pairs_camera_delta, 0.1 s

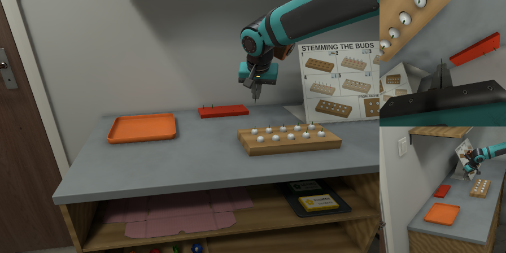R 226 -109 766, 18 56 81, -95 -11 29, 1. Camera 1155, -3 -90 -43

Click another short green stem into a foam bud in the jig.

position x=+34 y=+26 z=-54 rotation rx=+0.0 ry=-0.2 rz=-0.7 grip=-1
